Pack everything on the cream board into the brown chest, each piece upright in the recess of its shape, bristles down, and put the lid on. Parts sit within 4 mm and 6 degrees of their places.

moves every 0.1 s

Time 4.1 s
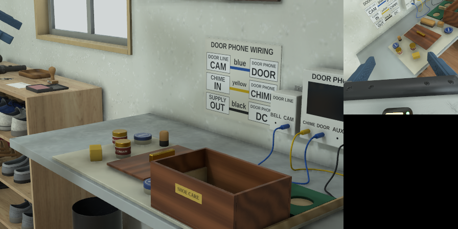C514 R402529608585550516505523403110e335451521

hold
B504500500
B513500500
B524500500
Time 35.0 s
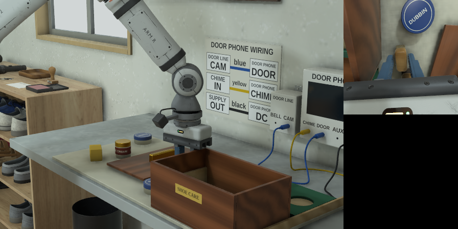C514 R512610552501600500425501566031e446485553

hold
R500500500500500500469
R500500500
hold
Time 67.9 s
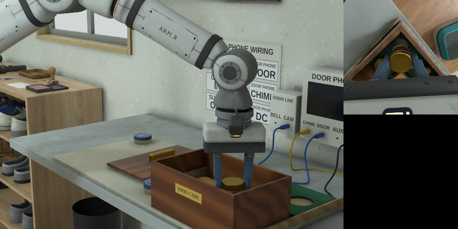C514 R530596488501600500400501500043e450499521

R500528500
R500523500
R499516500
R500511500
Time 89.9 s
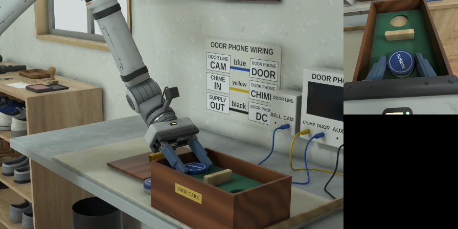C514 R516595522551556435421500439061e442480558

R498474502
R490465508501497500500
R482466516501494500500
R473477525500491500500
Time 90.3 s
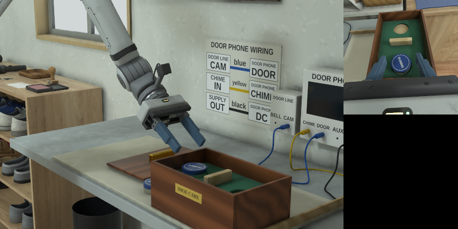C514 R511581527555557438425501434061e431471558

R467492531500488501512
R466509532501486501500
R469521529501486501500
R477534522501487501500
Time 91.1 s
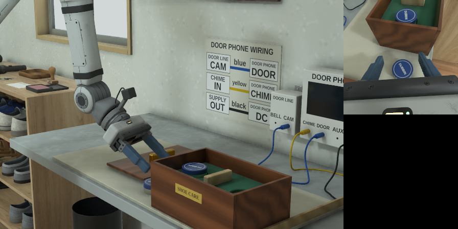C514 R495600543568559457446500416073e434473565

R500505500
hold
hold
R500507500
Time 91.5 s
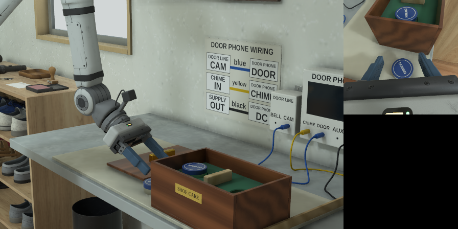C514 R495600543568559457446500416073e435475565

R499514500
R500519499500499500500
R500520500500499500491
R500518500
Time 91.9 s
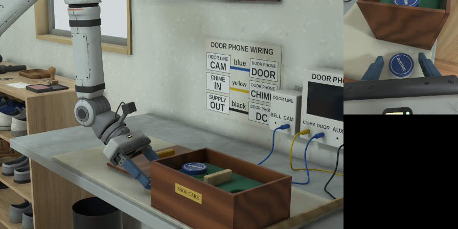C514 R495608543568559457447500415073e441480566

R500513500
R500507500
hold
hold
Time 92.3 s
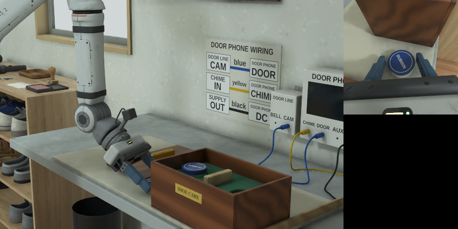C514 R495611543568559457447500415064e444484566

R499499500500500500460
R499499500500500500460
R500500500500500500460
R500500500500500500490
R500500500500500500490
R500500500500500500490
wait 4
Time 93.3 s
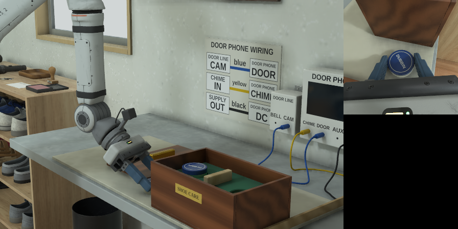C514 R495611543568559457447500415054e444484566

R500485499
R501470498500501500500
R502455496500502500500
R504449494500504500500
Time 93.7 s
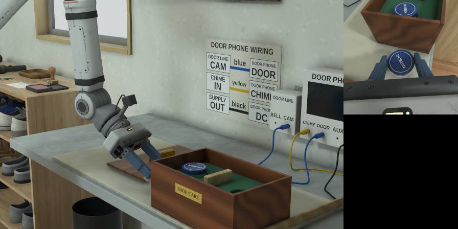C514 R495600542568559456446500416054e435475565

R509446490500506500500
R513448484500507500500
R520454477500507500500
R526463471500508500500
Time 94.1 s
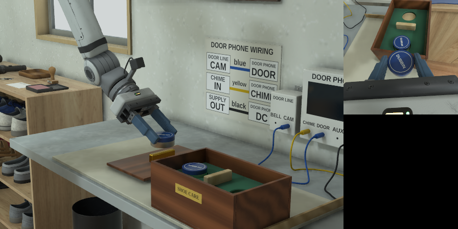C514 R501578535563559450438500421054e419462559

R532475465500508500500
R535486462500508500500
R537496459499508499500
R537504459499507499500
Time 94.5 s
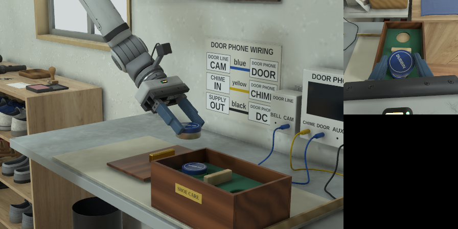C514 R513571522558560444430500428054e422464553

R537509459500507500500
R536511459500507500500
R536513460499506499500
R535515462499505499500
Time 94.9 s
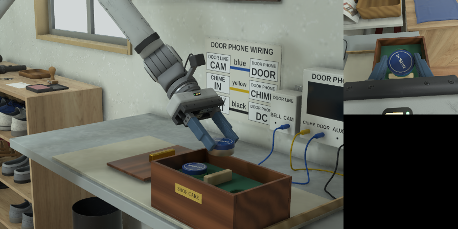C514 R530576502551559438423500437054e435474546

R527517470
R518517480500501500500
R508511491
hold
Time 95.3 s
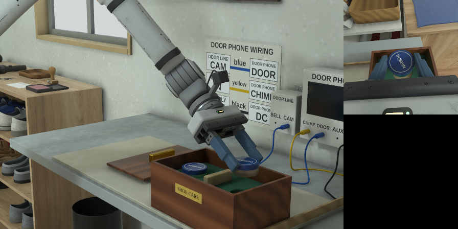C514 R538582492549559436421500439054e443483541

hold
hold
R501507500
R501514500
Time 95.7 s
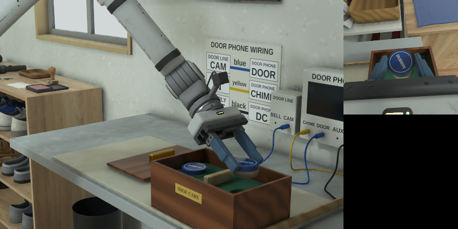C514 R538583492549559436421500439054e444483541

R500520500
R500522501
R500518501
R500512500
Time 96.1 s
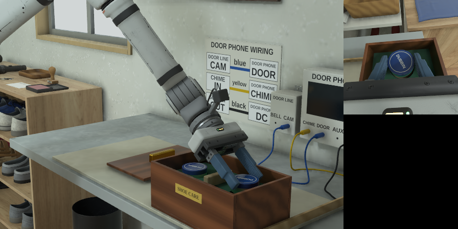C514 R539591493549559436421500439054e448488541

R500508500
R499507500
R500505500
hold
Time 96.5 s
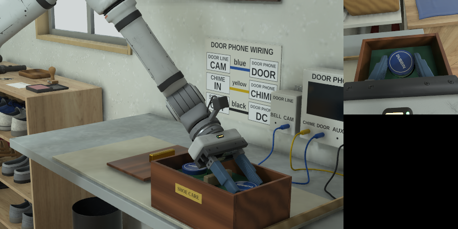C514 R539594493550559436421500439054e449490540

hold
R499500500500500500511
hold
hold
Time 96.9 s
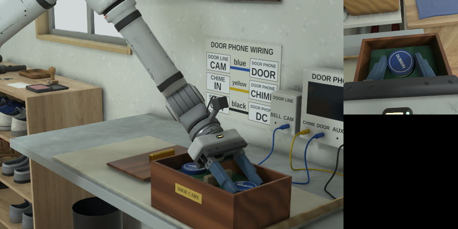C514 R538594493550559436421500439062e449490540

hold
hold
hold
R500486500
R500470500
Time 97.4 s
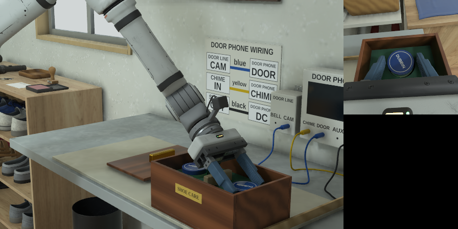C514 R538593492549559436421500439065e448489541

R498456504
R496454510502499499500
R490466525507499498500
R484482538512499497469
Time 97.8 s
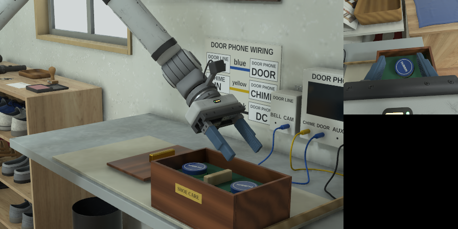C514 R536576497551561439422504438065e438477543

R484494540515500496500
R487500534517502495500
R489503528519503495500
R490504526519504495500
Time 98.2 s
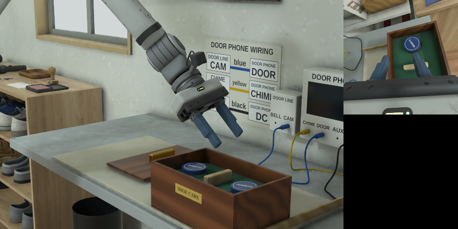C514 R531575511554568451422521442050e431470547

R490503525518505495500
R491504524518505496500
R491504523518505496500
R491504523518505496500
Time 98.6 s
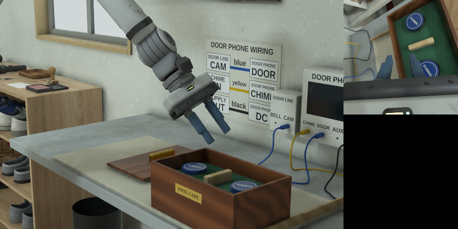C514 R527576523557576469420543457034e427467548

R490504524519505497500
R491504524519505497500
R491504523518506497500
R490504524518506498500
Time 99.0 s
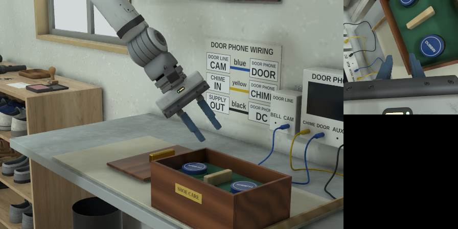C514 R524578533560579485420556477034e423465548

R490505524518506498500
R491505523518506498500
R490505523518506499500
R490504524518506499500
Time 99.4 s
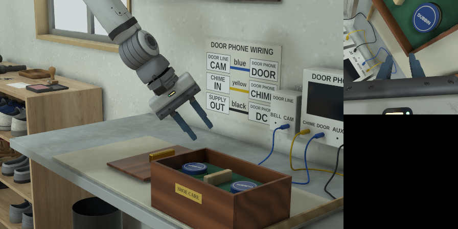C514 R520579543561579500421561500034e422464549

R490504524518506499500
R491505523518507499500
R491505523518507500500
R490505524518507500500
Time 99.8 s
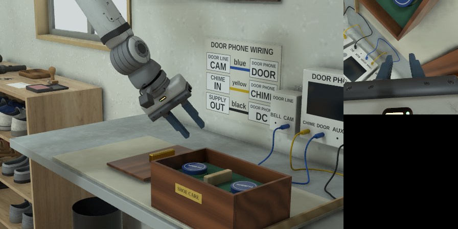C514 R516581553563576514423559524034e421464549

R490505524518506500500
R490505524518506501500
R491504523518507501500
R490504523518507502500
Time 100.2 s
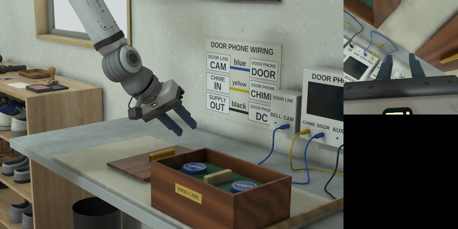C514 R512583563565571528426550546034e422464550

R490505523518507502500
R491506524517507502500
R491506524517507502500
R490506524518507503500
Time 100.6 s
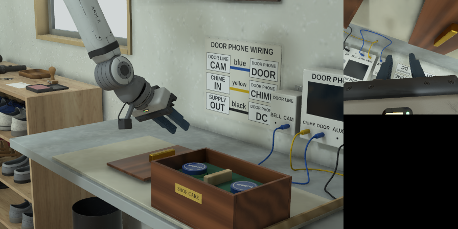C514 R508586573566565538431534564034e425466552

R490507524518507503500
R489510527517507504500
R486516533516505505500
R484521536514503506500
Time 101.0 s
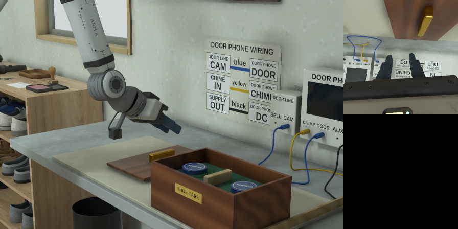C514 R504590585567558547436512576034e430470556

R486524528509501506500
R491523518505499505500
R495515508
hold
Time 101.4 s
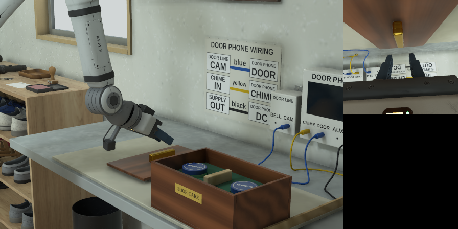C514 R500599593563558552436500577034e437476561

hold
hold
hold
hold
R501506500
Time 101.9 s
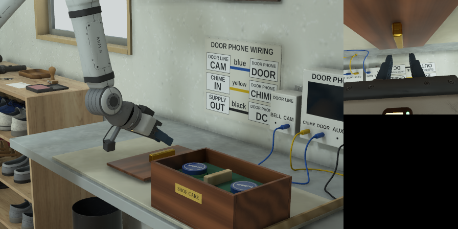C514 R499599594563557552436500577034e437476561

R501514499
R501519499500500501500
R501520499500500501491
R500517500
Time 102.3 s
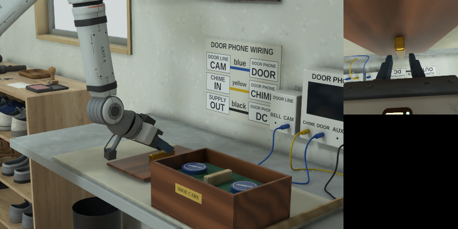C514 R500606593562558552436500577034e442481561

R500513500
R500506500
R499502500
hold
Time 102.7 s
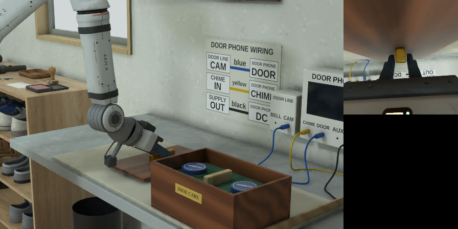C514 R500609593562558552436500577025e445484561

R500500500500500500475
hold
hold
hold
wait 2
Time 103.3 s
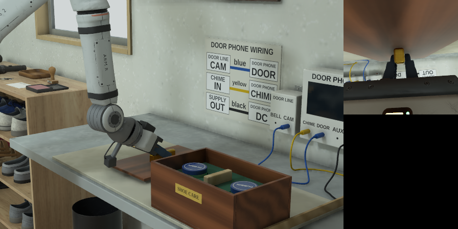C514 R500610593562558552436500577016e445484561

R500485499
R501470496500501500500
R505458487500505499500
R508455477500509499500
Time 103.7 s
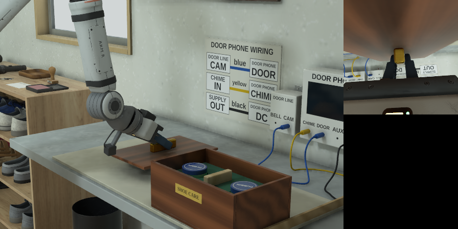C514 R501600591564558550438500578016e437476560

R512461470500514500500
R512470469500518500500
R512478469500519500500
R512482469500519500500
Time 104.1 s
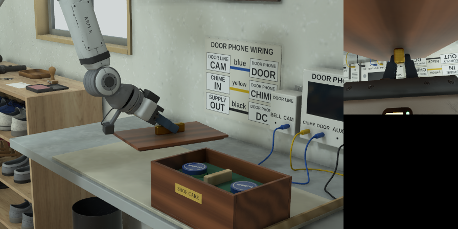C514 R506586578574558534458500591016e426466557

R512484469500519499500
R511485469500519499500
R510486468500519500500
R511487468500519500500
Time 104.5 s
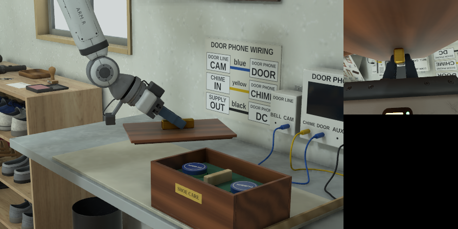C514 R510580565580558513484500599016e420463556

R511488468500520499500
R511488468500520499500
R511488467500519500500
R510489466500519500500
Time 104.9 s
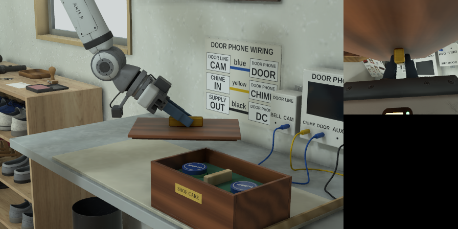C514 R515575551581558490513500599016e419462555

R510490466500519500500
R510491467500519500500
R510492467499519499500
R510492466499520499500
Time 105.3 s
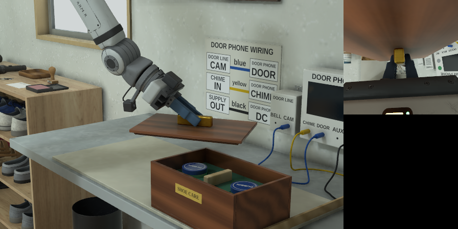C514 R519572537575558468539499592016e420463554

R509494466499520500500
R509495466500519500500
R509497466500519500500
R510500464499519500500
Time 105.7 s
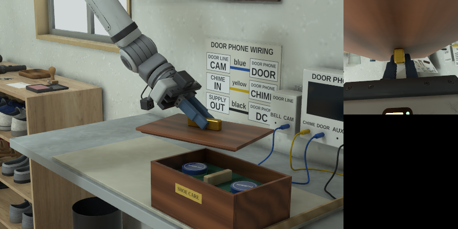C514 R523570522563558449563499577016e424466553

R511509462499518500500
R512518462500515500500
R508524472500510500500
R503524486
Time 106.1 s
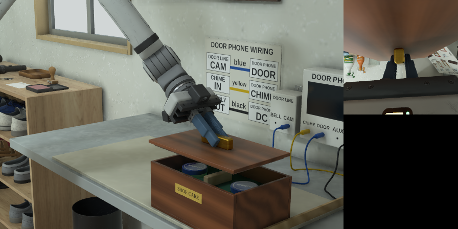C514 R527577508550558436579500562016e435474549

R500515496499501499500
hold
R499499500500500500500
hold
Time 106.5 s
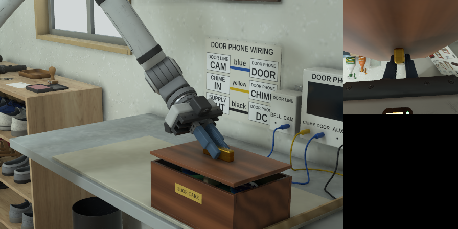C514 R527581506550558435579499561016e438476549

hold
R500500500
R500501501
R501503501499500500500
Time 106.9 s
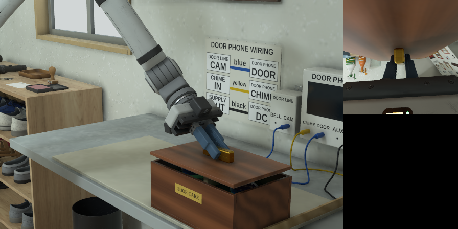C514 R527581507550558435579500561016e438476549

R501504501
R500505500
R499505500
R499504500
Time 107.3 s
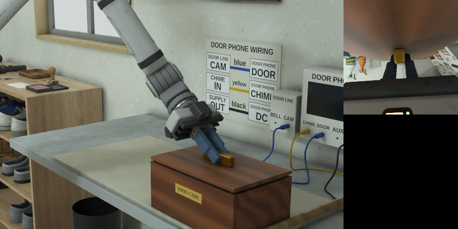C514 R528584507550557435579500561016e439478549

R499504500
hold
hold
R500500500
hold
R500499500
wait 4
R500500500500500500510
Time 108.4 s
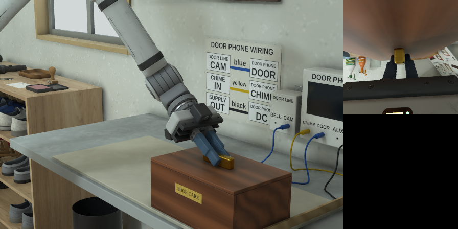C514 R528585507550557435579500561016e440479549

hold
hold
hold
hold
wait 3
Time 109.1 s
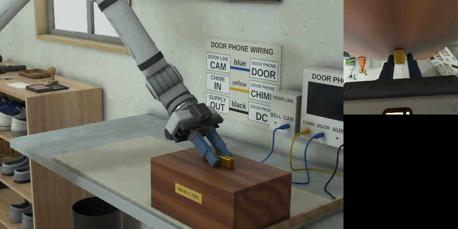C514 R528585507550557435579500561026e440479549

R499487500
R498473500
R491461502
R482457504500501500530
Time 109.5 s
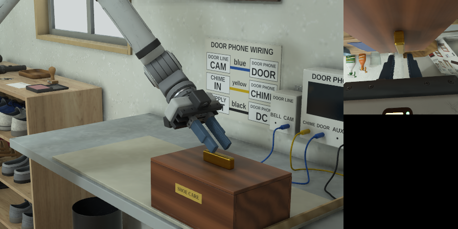C514 R526575507550557435579500561026e434473549

R472458507
R466463508
R469472507
R476482505
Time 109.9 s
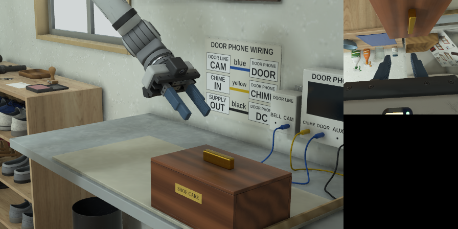C514 R514560510550557435580500561045e418462551

R487492503
hold
R500499500
hold
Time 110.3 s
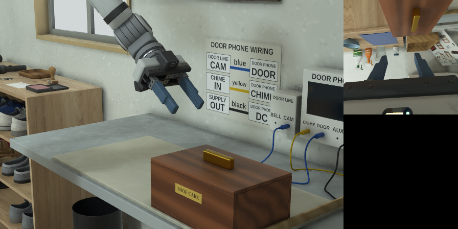C514 R511558511550557435580500560056e414460552

hold
R500500500
hold
hold
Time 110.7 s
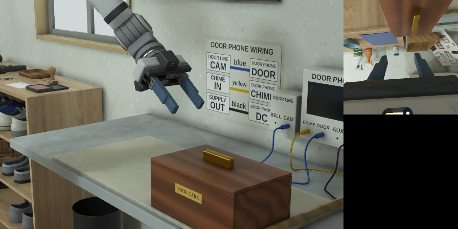C514 R511558511550557435580500560056e414460552

hold
hold
hold
hold
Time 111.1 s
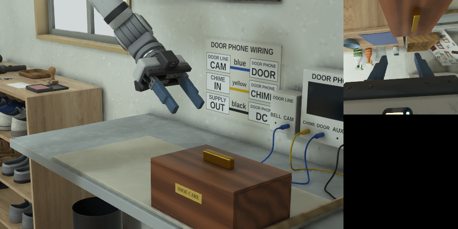C514 R511558511550557435580500560056e414460552

done
